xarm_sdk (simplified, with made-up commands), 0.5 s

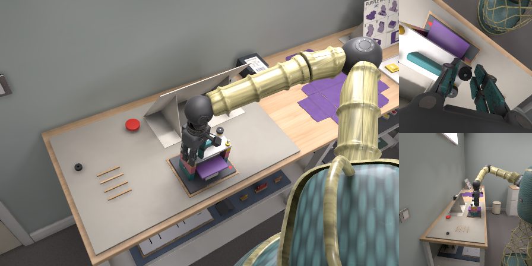R 572 -217 178, 0 0 -100, -13 99 0, 34. Base. Camera 130 248 1097, 43 -46 -78, -65 -76 10
arm.set_servo_cartesian([571.5, -217.5, 177.9, -179.8, -0.1, -172.5])
arm.set_gripper_position(257)
base.move(0.0, 0.0, 0.0)

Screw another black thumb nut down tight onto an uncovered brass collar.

arm.set_servo_cartesian([571.7, -218.2, 177.1, -180.1, -0.3, -134.7])
